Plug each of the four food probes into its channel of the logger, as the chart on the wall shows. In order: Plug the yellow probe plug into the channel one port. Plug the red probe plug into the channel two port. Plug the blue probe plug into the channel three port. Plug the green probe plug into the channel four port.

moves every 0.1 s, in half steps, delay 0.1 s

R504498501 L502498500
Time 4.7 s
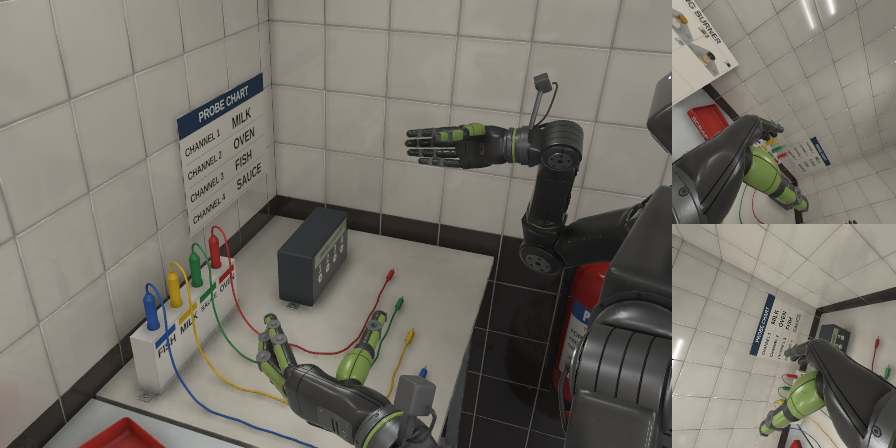C528 R538593503403492475474535590096t515488623i521606624m504606625r487607622l472604602e607658520 L498604386501487599599488498096t515512623i521394624m504394625r487393622l472396602e558675332

Rm500498500
Ri498500500m500481499r500489501l500498501
Ri496500500m500456485r500458494l502476507
Ri495500500m502445462r502437467l506446496
Rm502459456r503449447l507439468
Ri498500500m502482469r502476456l505461455
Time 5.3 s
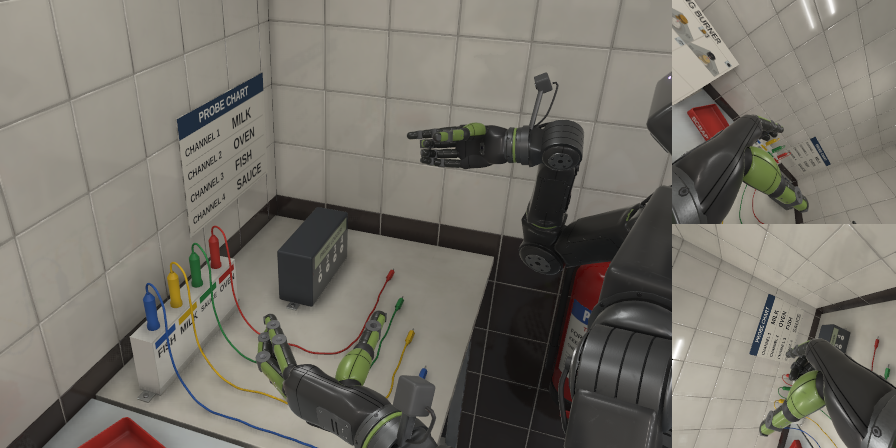C528 R539593503403492475474535590076t515488623i517605624m505553600r488550603l476563606e607657520 L498604386501487599599488498096t515512623i521394624m504394625r487393622l472396602e558675332

Rl501489465
Rm500499494r500500496l500501484
Rt500501500i500499500m500500495r500501496
R502498500t500511501i500489501r500501496l501500497
R502496500t500514501i500488501
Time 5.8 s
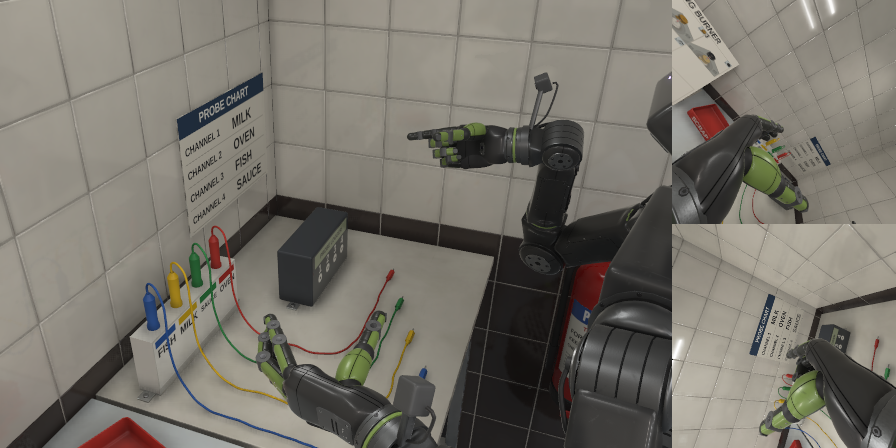C528 R539593503403492475474535590070t515489623i516604624m506544575r490540568l478539561e607657520 L498604386501487599599488498096t515512623i521394624m504394625r487393622l472396602e558675332

Rt500514499i499485495
Rt500511493i500486488l500500499
Rt500513485i500487483
Rt500511485i501490488
Rt501511489i501490494
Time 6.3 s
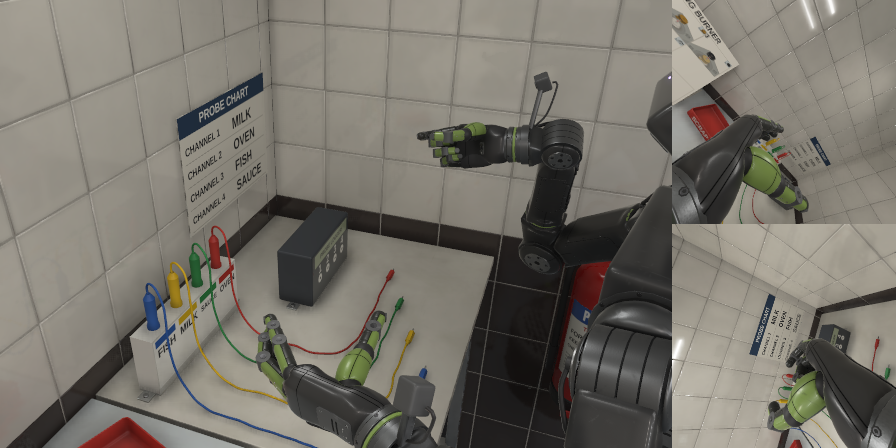C528 R538593503403492475474535590034t516512614i516579611m506544574r490540566l479539560e606657520 L498604386501487599599488498096t515512623i521394624m504394625r487393622l472396602e558675332

Rt501510495i501490499
R504498503i501495500
R506496503t501503499i501496500
Ri500498500
hold
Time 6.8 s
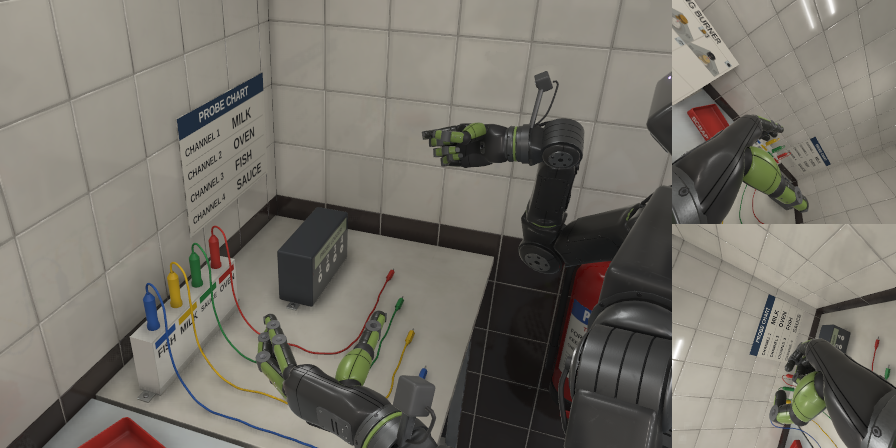C528 R539592503403492475474535590018t517523606i517569608m506544574r490540566l479539560e606657520 L498604386501487599599488498096t515512623i521394624m504394625r487393622l472396602e558675332

Rt500503500
Rt500502500i501497499
Rt500503500i500500499 B501500502
Rt500504499i501495498m500500499r500500499l500500499 B504503512
Rt500501500i499501500m501500500r500501500l501500500 B510509528
Rm500500501r500501500 B517514545
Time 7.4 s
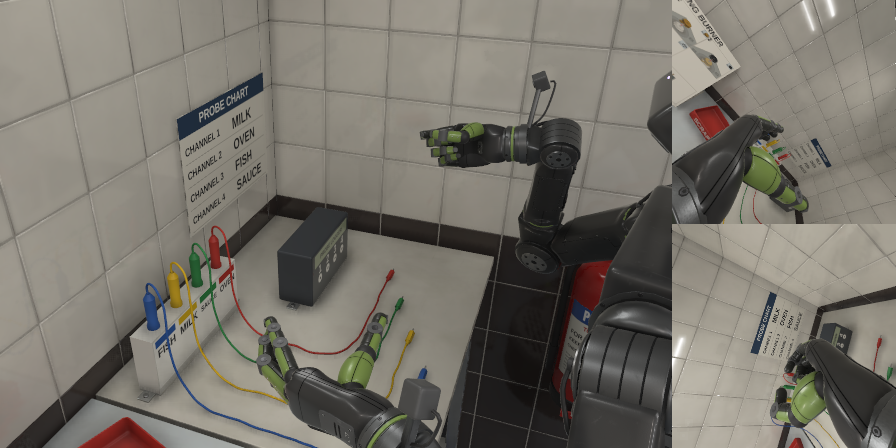C528 R536592502404492473472535589012t517527606i518565607m506544574r490540566l478539559e604657520 L498604383498487599599489500096t515512623i521394624m504394625r487393622l472396602e558675331

Rm500500501l500500501 B521517556
Ri500501501 B522518560
B521517556
Rr500499500 B516513543
B509508527
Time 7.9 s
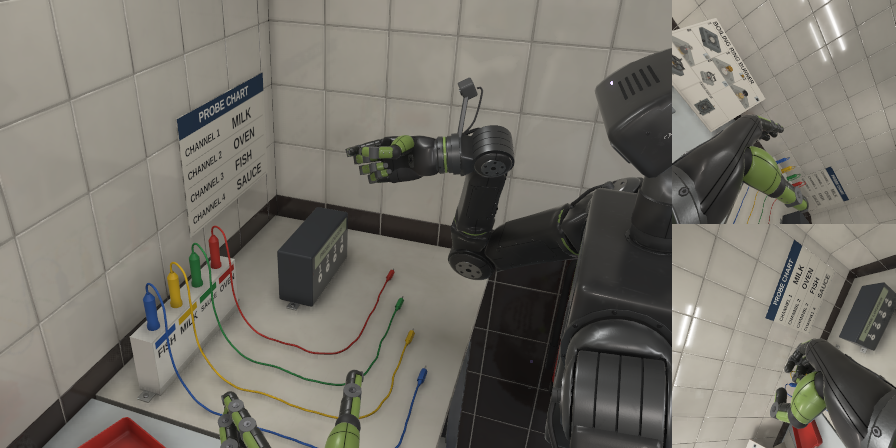C528 R507593483411493456456535583014t517526606i517567608m506544574r490541566l478539560e570657514 L491604359480487597598488518096t515512623i521394624m504394625r487393622l472396602e562675320

hold
hold
hold
hold
L496500499
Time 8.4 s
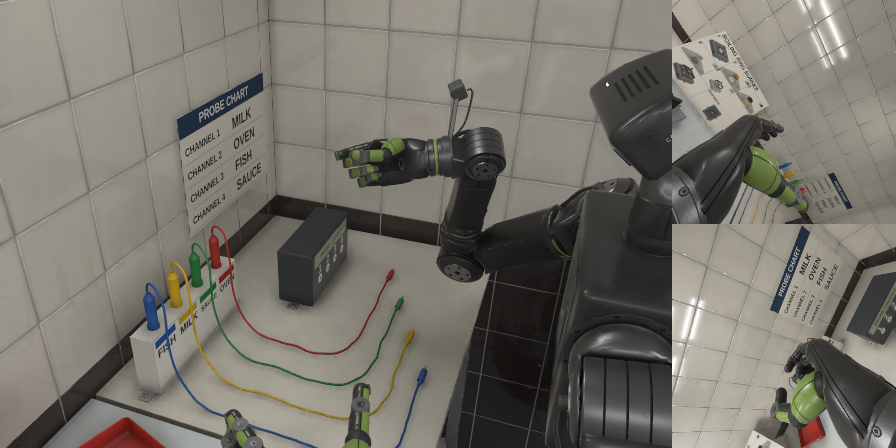C528 R503592478413492452452535581014t517526606i517567608m506544574r490540566l478539560e563657511 L493604354476487596597488523096t515512623i521394624m504394625r487393622l472396602e564675317

hold
hold
hold
hold
hold
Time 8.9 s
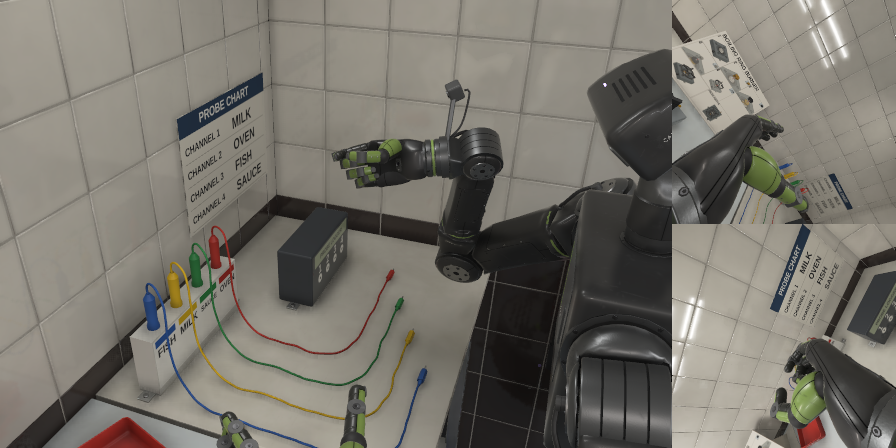C528 R502592477413492451452535581014t517526606i517567608m506544574r490540566l478539560e563657511 L492604353476487596597488523096t515512623i521394624m504394625r487393622l472396602e564675317

hold
R500496500
R498492500503500505500
R496486499505498507500
R494482499508498510500
R493476497510498514500
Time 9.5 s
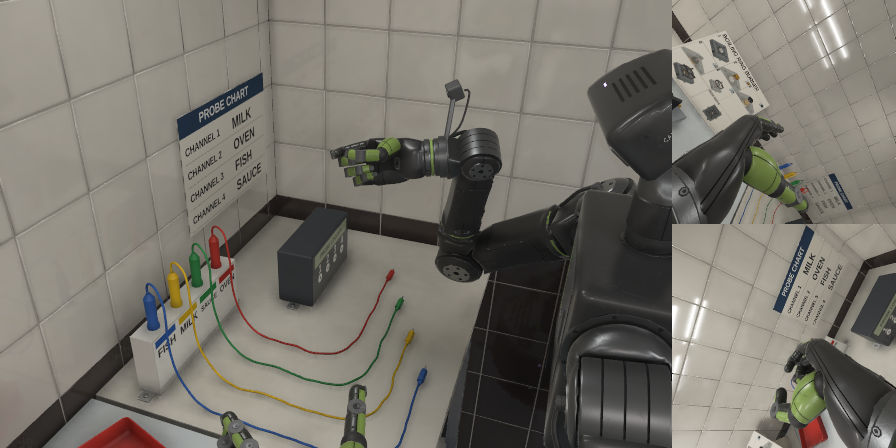C528 R501591477413491451451532581014t517526606i517567608m506544574r490540566l478539560e562657511 L492604353476487596597488523096t515512623i521394624m504394625r487393622l472396602e564675317

R491470494513498517500e502492511
R490466490517498518500e502488513
R488462490518498522500e502490511
R489460486522496525500e504492511
R489458484525496527500e504492513
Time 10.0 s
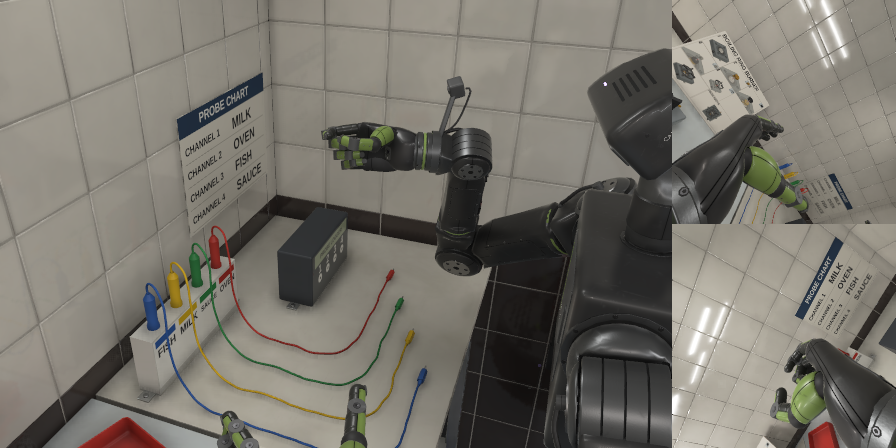C528 R497583474416485447446513583014t517526606i517567608m506544574r490540566l478539560e563655513 L492604353476487596597488523096t515512623i521394624m504394625r487393622l472396602e564675317

R492456480529498530500e504490513
R492456476533498531500e504488513
R496456469536496533500e504488513
R499460463540496536500e506488513
R502466458544496537500e505488515
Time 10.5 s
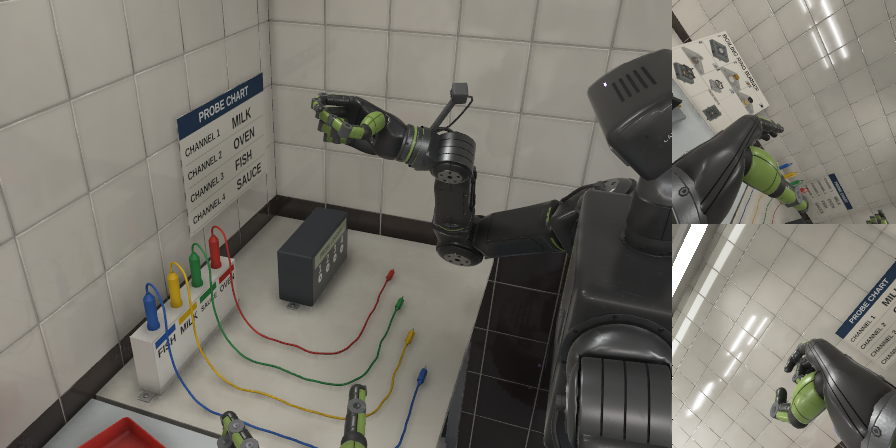C528 R495572468422479441444478580014t517526606i517567608m506544574r490540566l478539560e563651517 L492604353475487596597488523096t515512623i521394624m504394625r487393622l472396602e564675317

R505474452548496538500e505486515
R506484448549496540500e507486516
R509494441553494541500
R512508437558494540500
R516522436560492540500
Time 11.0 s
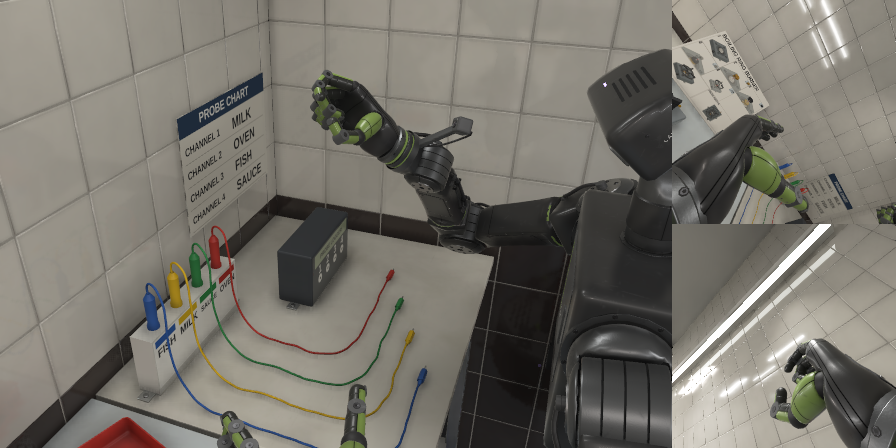C528 R495566453433484428461425553014t517526606i517567608m506544574r490540566l478539560e564647521 L492604353476487596597488523096t515512623i521394624m504394625r487393622l472396602e564675317

R516538438562490540500
R518556440564488539500
R519572445566486537500
R520590451566484537500
R520604461567482535500e509482516
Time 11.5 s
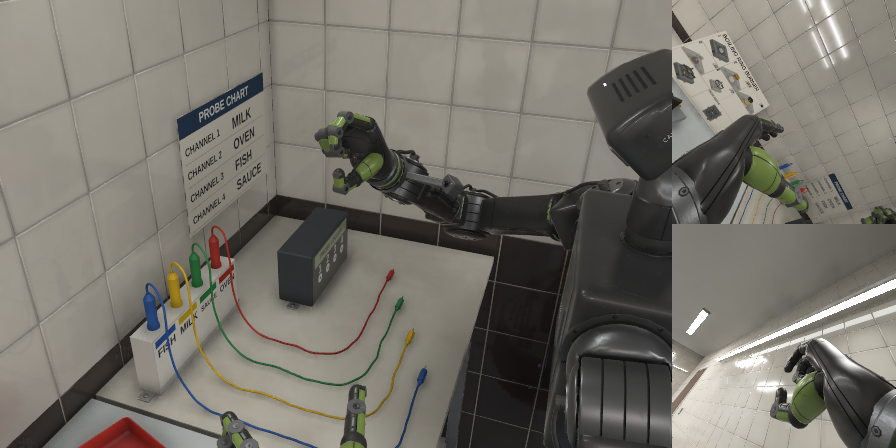C528 R499577437441504419489401504014t517526606i517567608m506544574r490540566l478539560e567642526 L492604353476487596597488523096t515512623i521394624m504394625r487393622l472396602e564675317

R519616475569480532500e509478516
R520628490570478528500e511478516
R523632506567474523500e511480516
R529638518565470521500e510482514
R536634525566466519500e504482509
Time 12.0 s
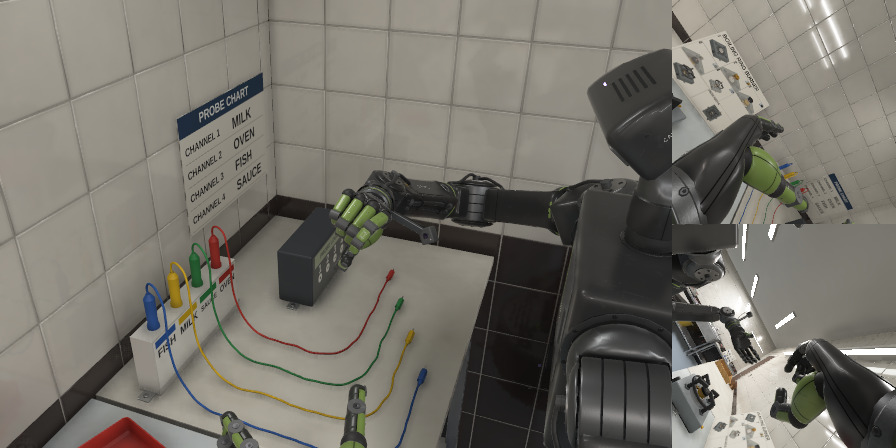C528 R504610430450538423523419445014t517526606i517567608m506544574r490540566l478539560e570638530 L492604353475487596597488523096t515512623i521394624m504394625r487393622l472396602e564675317

R542628535564462516500e501482506
R544624547561460514500e501484506
R543616561557460509500e501486506
R543604571554462504500e501484506
R542594577551462502500e501488504
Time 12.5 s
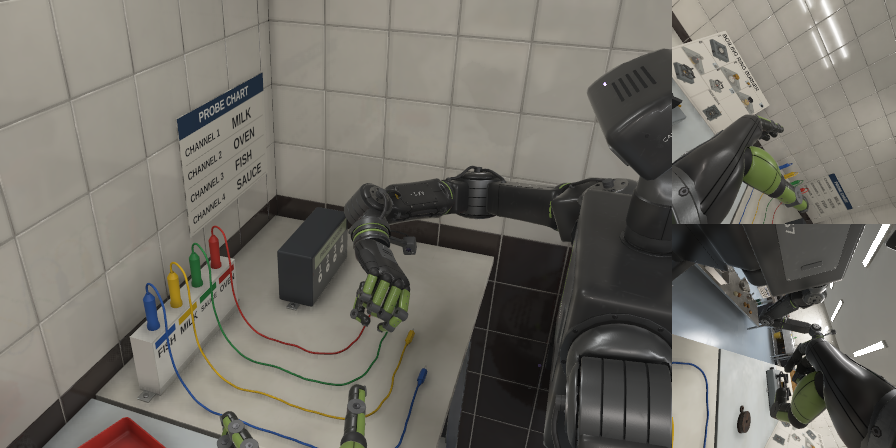C528 R515650442465574443558470425014t517526606i517567608m506544574r490540566l478539560e571634532 L492604353476487596597488523096t515512623i521394624m504394625r487393622l472396602e564675317

R541580581547464497500e498490502
R539568585544466494500e498490502
R537554582540468491500e501490504
R534542580536470491500e498490502
R530532575532474490500e498490502
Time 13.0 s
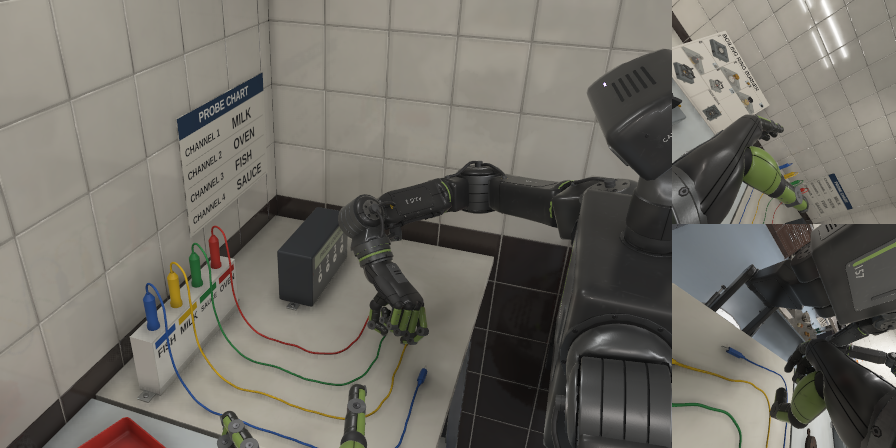C528 R526672465482594470581497441014t517526606i517567608m506544574r490540566l478539560e572632533 L492604353476487596597488523096t515512623i521394624m504394625r487393622l472396602e564675317

R530524569529476489500e500494502
R527516560525480488500e498496500
R523510551522484490500e498496500
R516506542518486491500
R514504533514490492500
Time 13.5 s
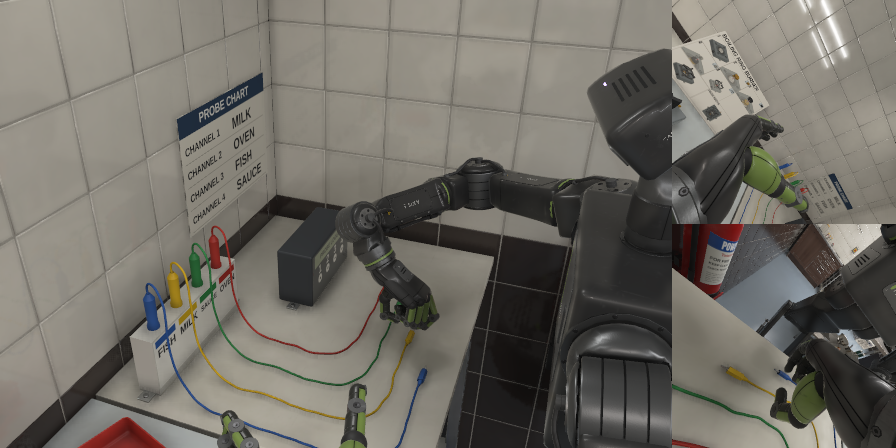C528 R533679484495600492591501459014t517526606i517567608m506544574r490540566l478539560e573630534 L492604353476487596597488523096t515512623i521394624m504394625r487393622l472396602e564675317

R512502525509492496500
R507500516505496497500
hold
R502498500
R502498498502500500500
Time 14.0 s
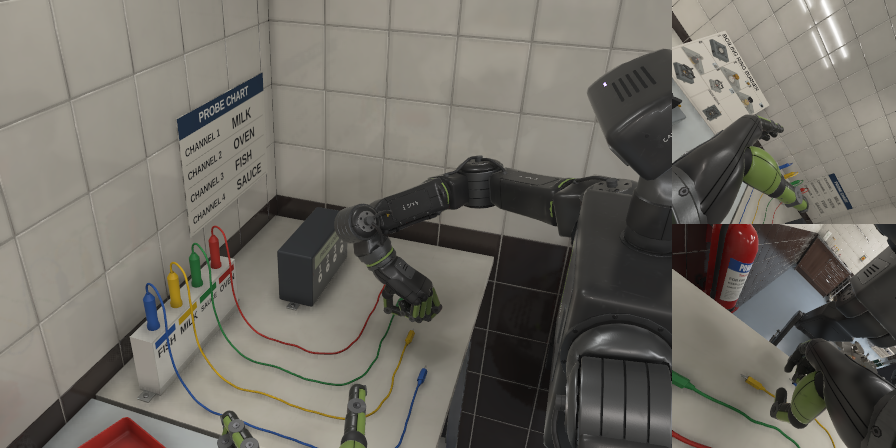C528 R536680490500600499594500465014t517526606i517567608m506544574r490540566l478539560e573629534 L492604353476487596597488523096t515512623i521394624m504394625r487393622l472396602e564675317

hold
hold
R503508505
R503520507e502494502
R504538511e501486504
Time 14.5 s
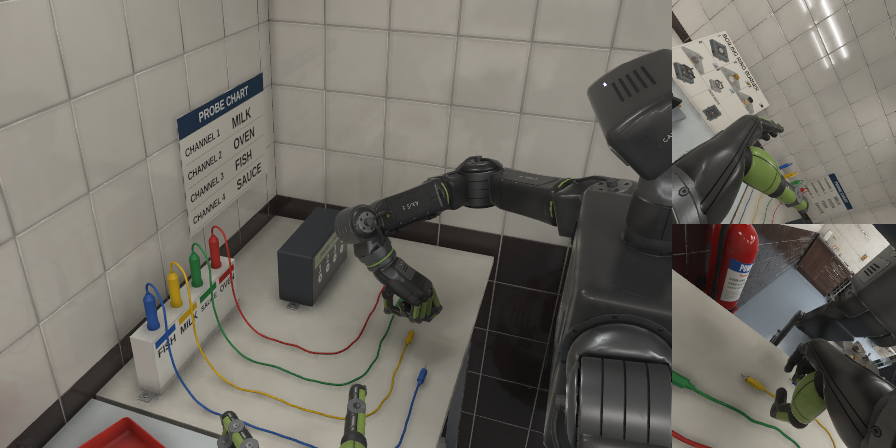C528 R536680490500600500594500465014t517526606i517567608m506544574r490540566l478539560e573629534 L492604353476487596597488523096t515512623i521394624m504394625r487393622l472396602e564675317

R505550517500502500500e503490505
R505552517e504506501
R504544513e504514499
R503534505e504512499
R502526500
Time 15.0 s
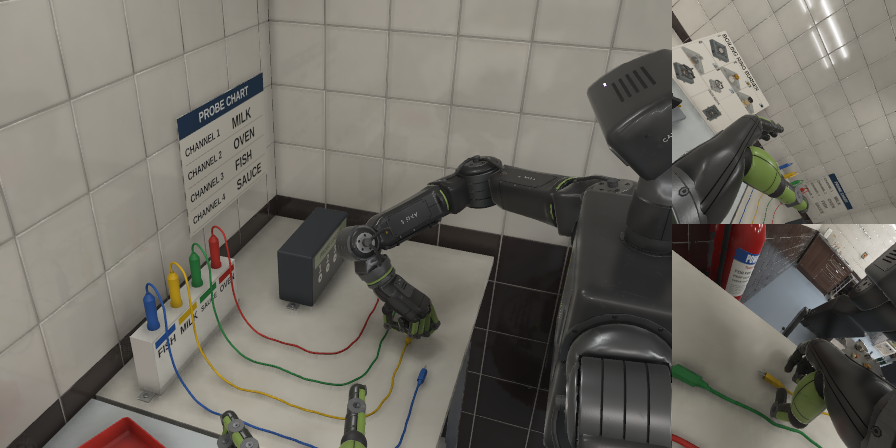C528 R536692494500600500593500464014t517526606i517567608m506544574r490540566l478539560e573629535 L492604353476487596597488523096t515512623i521394624m504394625r487393622l472396602e564675317

R502518500
R502512500
R502506500
hold
hold
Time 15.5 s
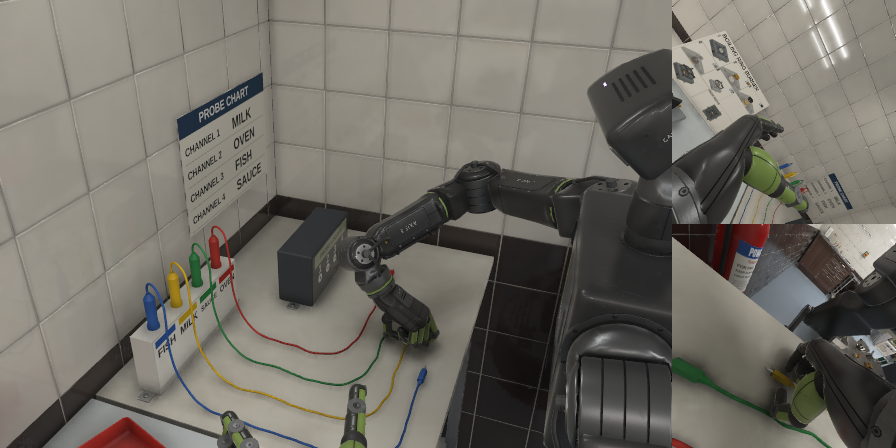C528 R536698494500600501593500464014t517526606i518567607m506544574r490540566l478539560e573631534 L492604353476487596597488523096t515512623i521394624m504394625r487393622l472396602e564675317

R502506500
R502510500
Ri499501501
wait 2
R502506498t500499501i499501502
R505502497t501504501i500497502
hold
Ri500496501
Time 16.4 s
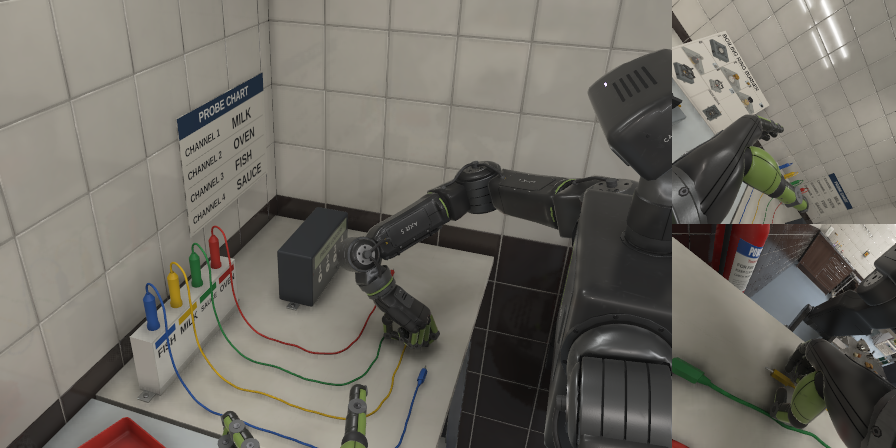C528 R536698494500600501593500464013t517527606i517566607m506544574r490540566l478539560e573631534 L492604353476487596597488523096t515512623i521394624m504394625r487393622l472396602e564675317

Rt500503500i501496500
Ri501496500
Rt500502500i501496501
Rt500497500i500496501
Ri500496501
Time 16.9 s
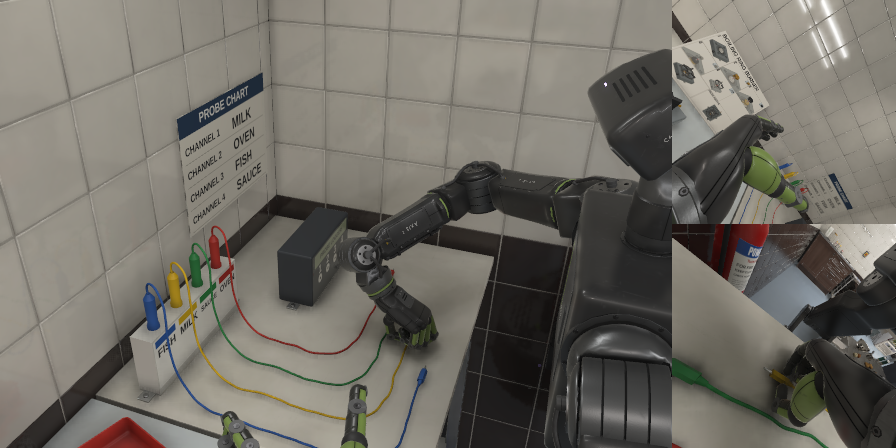C528 R537698493500600501593500464005t518532606i519561607m506543574r490540566l478539560e573631534 L492604353476487596597488523096t515512623i521394624m504394625r487393622l472396602e564675317

Ri500496501
Ri500496501
Ri500496501
Ri500496501
Ri501496501
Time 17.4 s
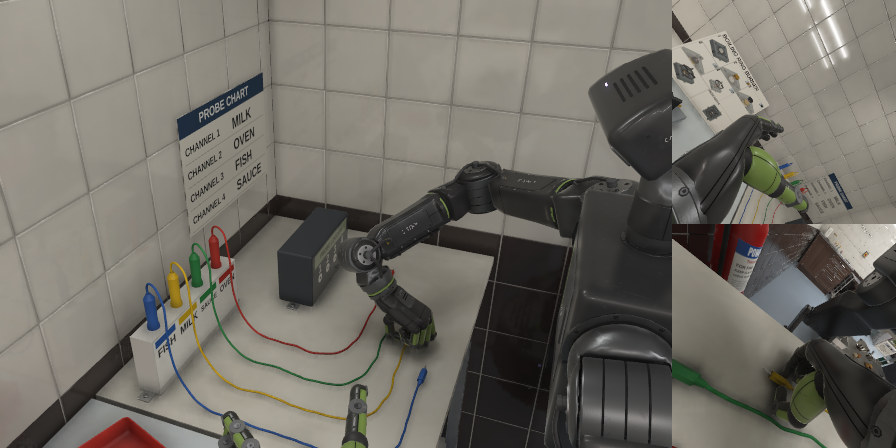C528 R537698493500600501593500464006t518529606i519556607m506543574r490540566l478539560e573631534 L492604353476487596597488523096t515512623i521394624m504394625r487393622l472396602e564675317

Rt500502500i500499500l501500499
Rt500505499i500498499m500500498r500501498l501500498
Rt500507497i500497497m500500497r500500497l501500497
Rt500505498m500500497r500500497
Rm500500497r500500497l501500497
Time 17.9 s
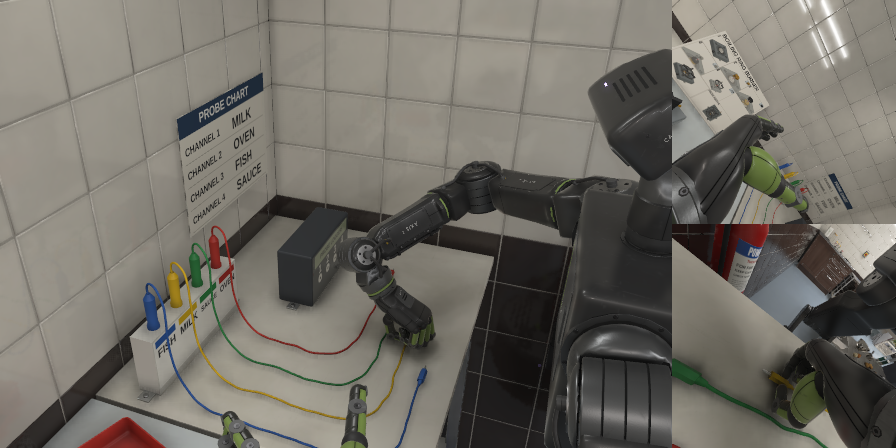C528 R537698494500600501593500464002t518532606i519554607m506544573r490540564l479539558e573631534 L492604353476487596597488523096t515512623i521394624m504394625r487393622l472396602e564675317

Rt500499500i501497500m500500497r500500497
Rm500500497r500500497l500500498
hold
Rt500501499i500497499m500500498r500501499l500501499
R502502502m500500501r500502501l500501500
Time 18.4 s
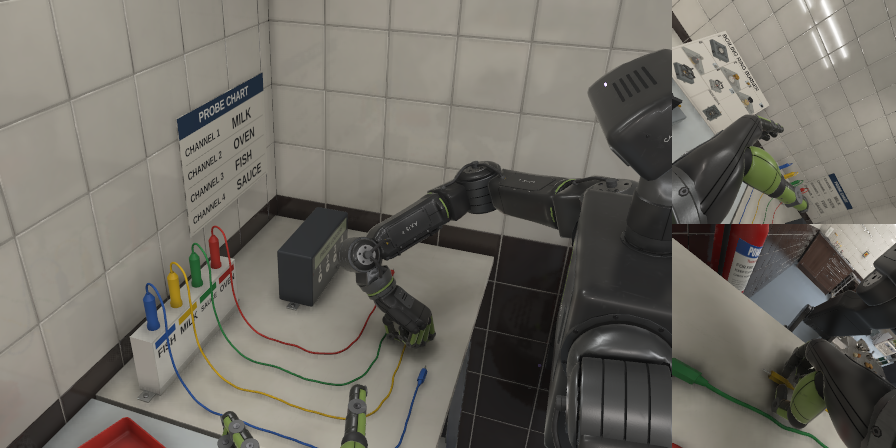C528 R537698493500600501593500464003t518531606i519554607m506544568r490540560l479540554e573631534 L492604353476487596597488523096t515512623i521394624m504394625r487393622l472396602e564675317

R502500502r500501502l500500501
R500494502m500500502l500500502
R500488502498500502500
R500478502497496504500t500502499i501496498m500500501
R501472504499492504500t500503499i501495498
R498468508499486506500
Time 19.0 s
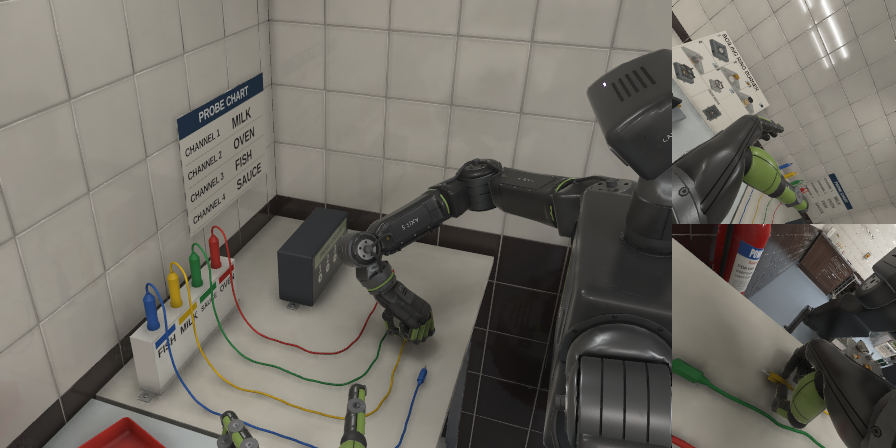C528 R536695494499600499594501466002t518532606i519554607m506543570r490541562l478540556e574630534 L492604353476487596597488523096t515512623i521394624m504394625r487393622l472396602e564675317

R496466511497480507500t500504498i501493497
R495468515494474509500t500505498i501492496
R495476517494470511500t500505497i502491495m500500499
R492480519493468513500
R490484520495466513500t499506496i501490494r500500499l501500499
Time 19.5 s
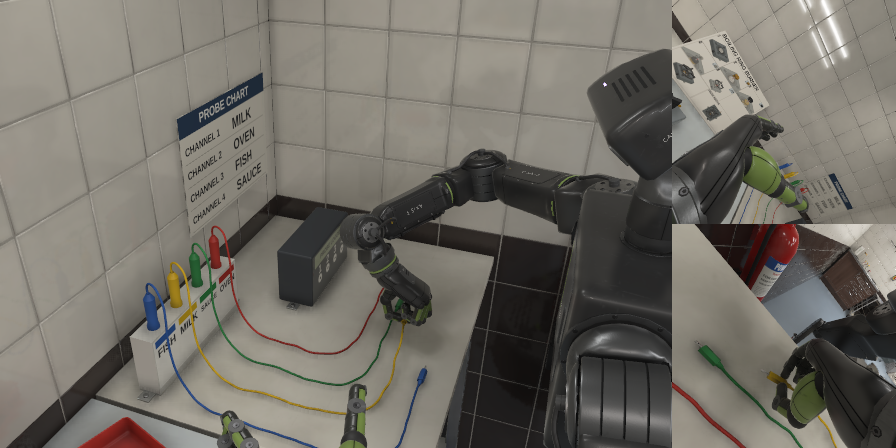C528 R534687497491599494599509487000t519533607i521554609m506544570r490541562l478540556e575626536 L492604353476487596597488523096t515512623i521394624m504394625r487393622l472396602e564675317

R490486522495466513500t500507496
R490486522493466515500t500508495i497489493m500500499
R490486522493466515500
R490486522493466513500t501510494i497489493r500501499l500500499
R490488520495466513500t502510494i500488492m500500499
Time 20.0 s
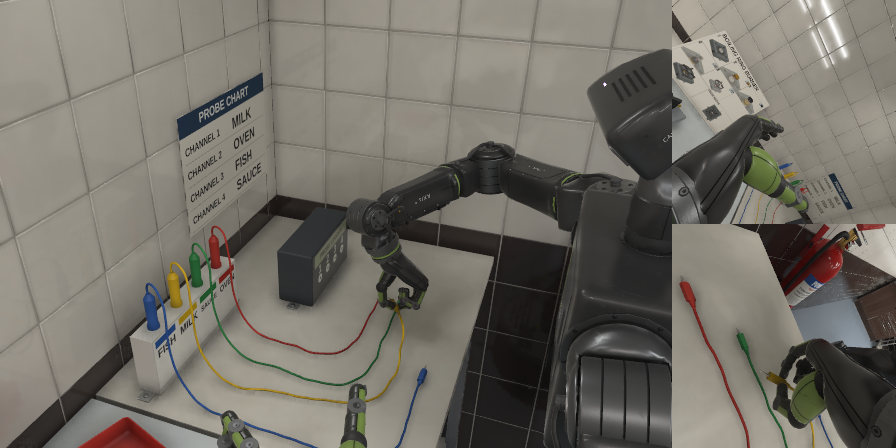C528 R531684503481597484596522518000t518533607i521554609m506544568r490541561l479540555e579623538 L492604353476487596597488523096t515512623i521394624m504394625r487393622l472396602e564675317

R490490522495466515500
R490492522493466515500t502511493i503486491r499500499
R490494522493466513500
R490498522493464513500t501513492i503486490m500501499l500501499
R490502522495466515500
